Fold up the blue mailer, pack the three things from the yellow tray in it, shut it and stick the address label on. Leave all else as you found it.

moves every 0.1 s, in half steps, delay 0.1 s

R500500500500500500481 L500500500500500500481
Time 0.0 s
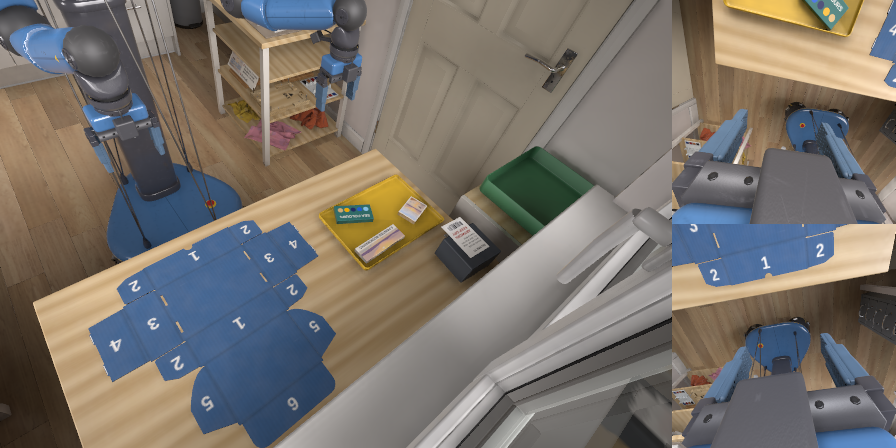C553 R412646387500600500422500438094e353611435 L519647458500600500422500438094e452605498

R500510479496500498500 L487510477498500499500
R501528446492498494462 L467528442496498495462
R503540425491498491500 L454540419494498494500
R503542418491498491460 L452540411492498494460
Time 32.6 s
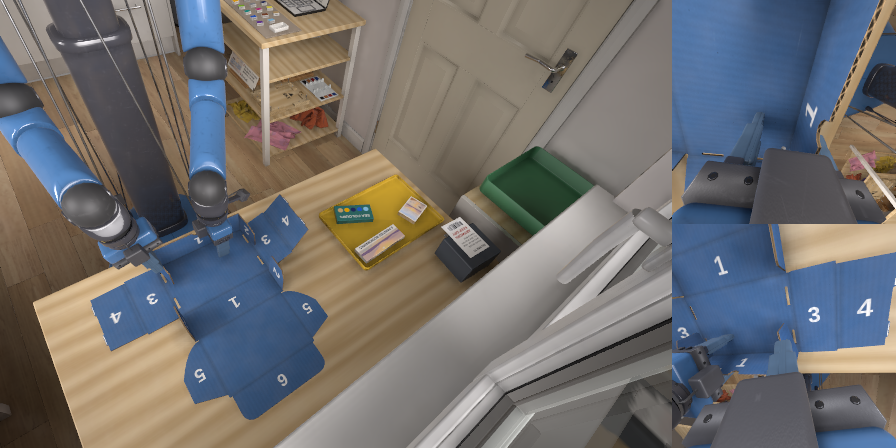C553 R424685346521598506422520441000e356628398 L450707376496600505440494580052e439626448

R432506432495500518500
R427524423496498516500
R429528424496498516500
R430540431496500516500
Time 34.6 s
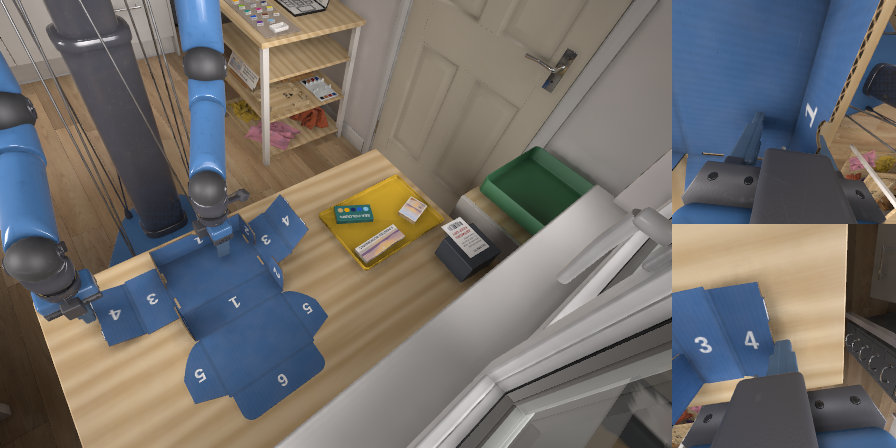C553 R394700322499600499420499440000e357627391 L450707376497600505440494580052e439626448

R527470517
R531476519
R526484516504500497500
R498508495507500490500
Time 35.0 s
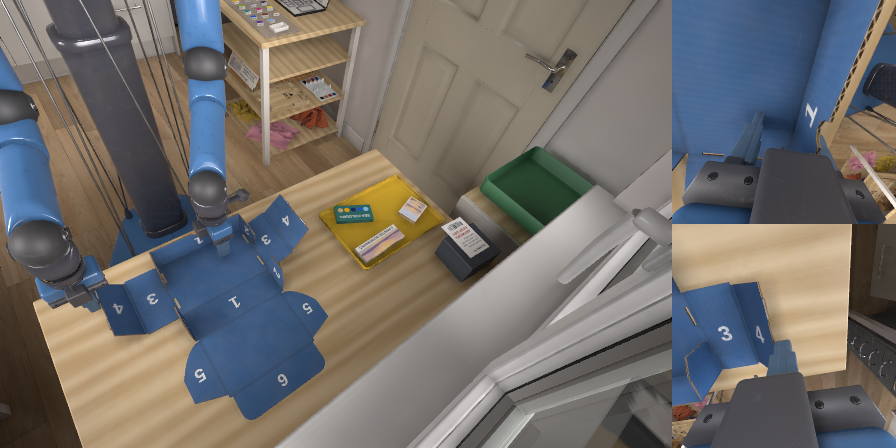C553 R399693325499600500420499440000e357628392 L450707376497600505440494580052e439626448

R472534476513500484500
R474546477515500481500
R486546484514502482500
R492546489513502484500
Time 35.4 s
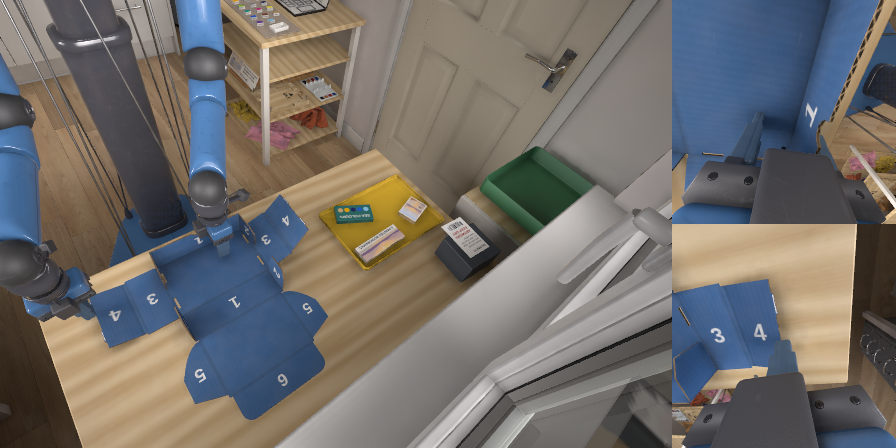C553 R394700322511599508421513440000e356627389 L450707376497600505440494580052e439626448

R498536495511500483500
R510500503512500481500
R523462512514500482500
R531438519512500481500
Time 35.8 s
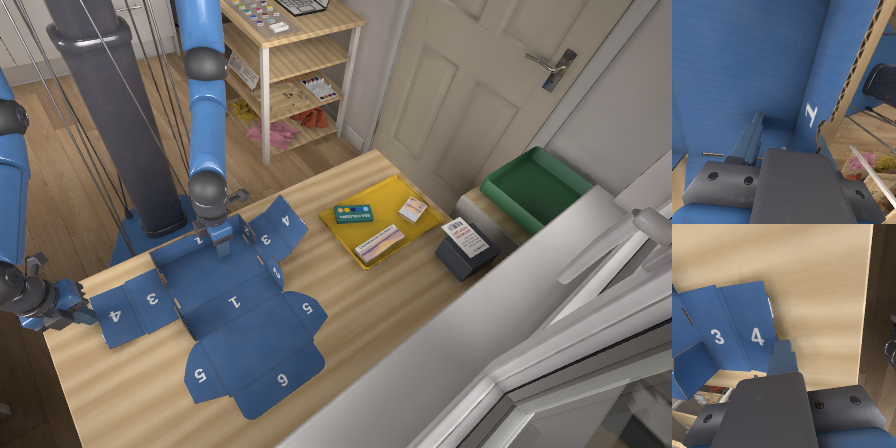C553 R395703322524595517423530443000e356626385 L450707376496600505440494580052e439626448

R537430524507502483500
R544434528500502491500
R551440532495502497500
R557448537493504501500
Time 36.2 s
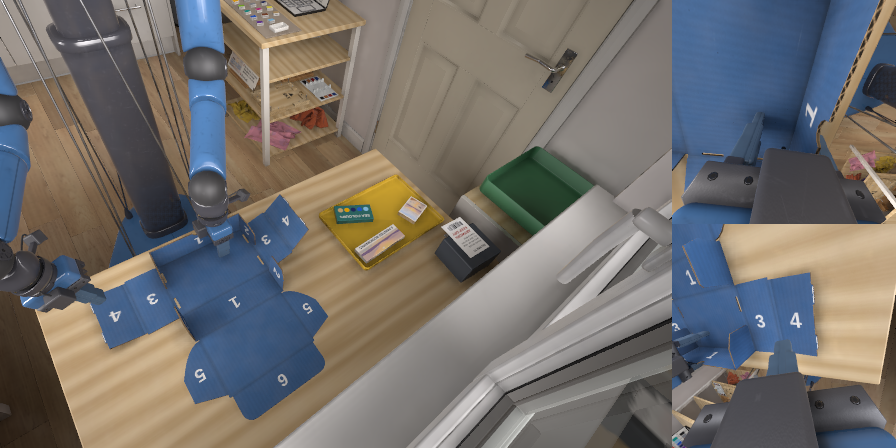C553 R403688328533592519426538445000e355627390 L450707376497600505440494580052e439626448

R562456542490504502500
R564468545490502502500
R568480547491502500500
R571494546493502501500
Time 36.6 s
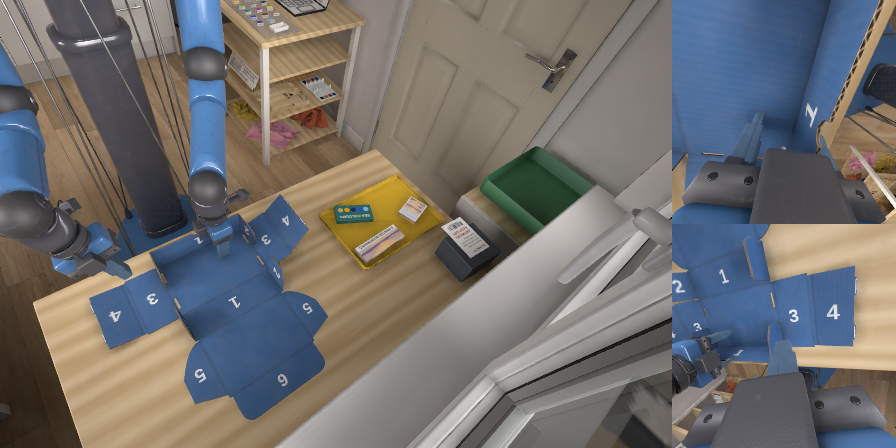C553 R416678339533594511424533443000e354628397 L450707376497600505440494580052e439626448

R566504542496502500500
R540506523498500499500
R512504504
hold
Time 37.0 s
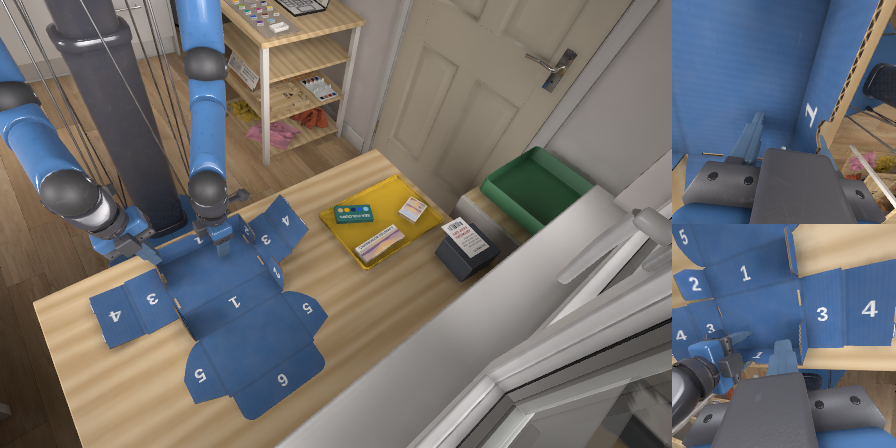C553 R427678346532594507424531443000e354629400 L450707376497600505440494580052e439626448

hold
hold
hold
R505504496
R506506494
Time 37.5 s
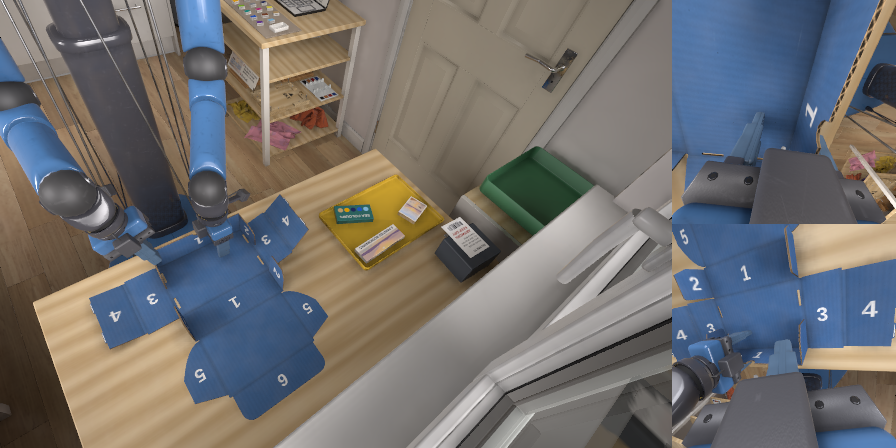C553 R427678346533594507424531443000e354629400 L450707376497600505440494580052e439626448

hold
hold
hold
R468512470499500506500
R436524441501500512500
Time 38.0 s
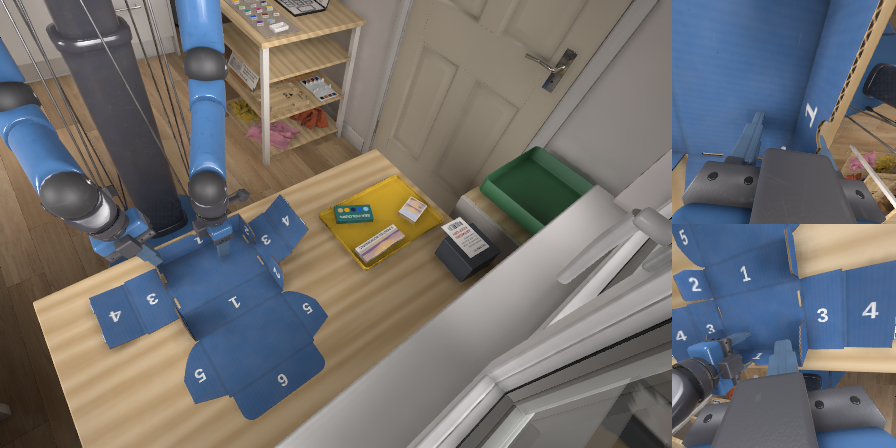C553 R426679345532594507424530443000e354629399 L450707376497600505440494580052e439626448

R425528433502498513500
R423528432500498513500
R422528434500498513500
R424528435501498514500
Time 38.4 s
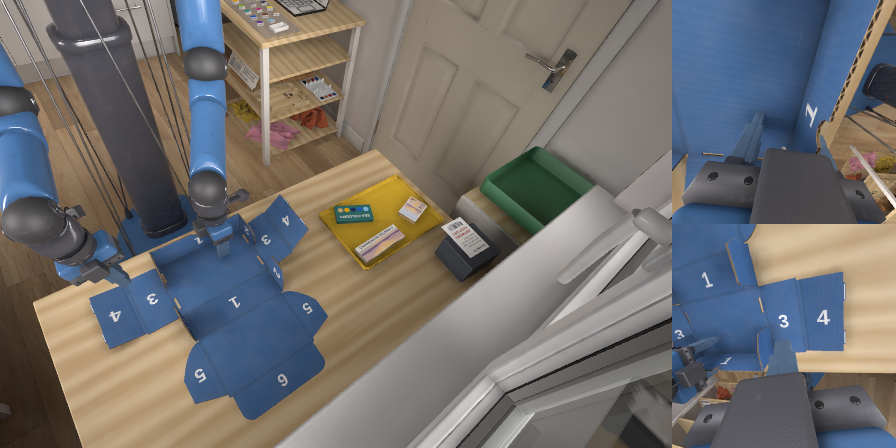C553 R409685331523597508422523442000e355628394 L450707376496600505440494580052e439626448

R431540439501498516500
R439554445500498513500
R459572462499498511500
R479582480500500509500
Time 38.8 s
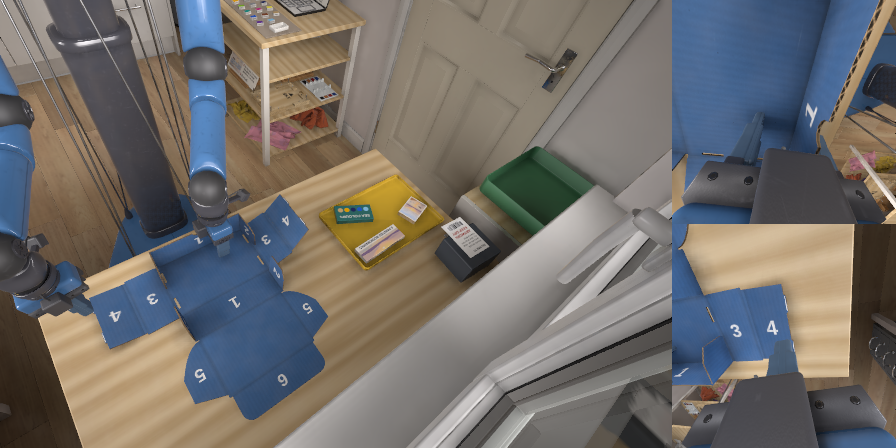C553 R395692320515598509421517441000e356627388 L450707376496600505440494580052e439626448

R497568494
R506546501
R515524506
R519506510500500500500
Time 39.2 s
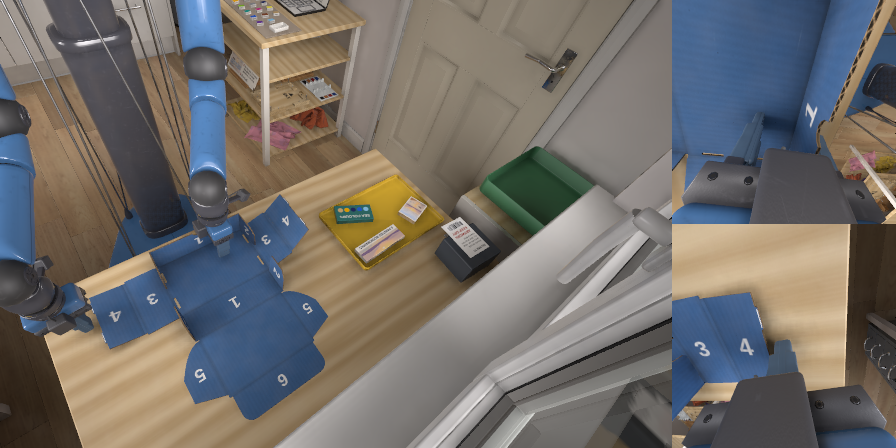C553 R393707318511599509421514441000e358626384 L450707376496600505440494580052e439626448

R518486509506500492500
R513470505513500484500
R513466505514500482500
R517464507511500483500
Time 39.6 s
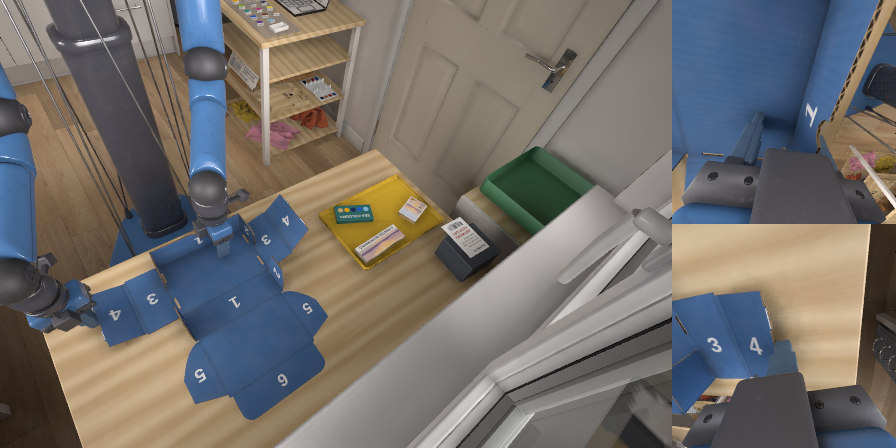C553 R396704321517598513422522442000e357626384 L450707376496600505440494580052e439626448

R523458512511500479500
R530452516511502479500
R540446523505502487500
R549442531496502495500
